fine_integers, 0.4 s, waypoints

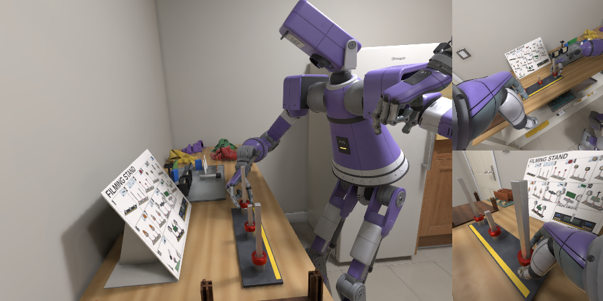R 432 -113 852, -3 58 -82, 100 5 -1, 27, tips 14 18 124, 15 76 125, 6 44 72, -10 40 64. L 259 294 1163, -13 -22 -97, -86 50 0, 29, tips 15 -16 124, 15 -78 125, 7 -43 74, -10 -40 66. Base. Camera 858 626 1283, -43 -87 -25, -89 46 -6
43214,-11344,85200,-18203,-19034,-5742,2712,1434,1760,12422,1506,7581,12522,647,4363,7233,-980,4008,6427,25854,29390,116328,14507,-25289,1855,2947,1476,-1601,12401,1482,-7761,12520,664,-4335,7415,-980,-4024,6621,0,0,0

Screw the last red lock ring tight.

43651,-11575,85252,-10419,-23277,-3324,2644,1448,1768,12421,1467,7410,12535,646,4357,7448,-978,4003,6566,25885,29384,116320,14505,-25286,1847,3015,1416,-1550,12400,1479,-7769,12521,665,-4364,7287,-995,-4009,6541,-19,-34,-3
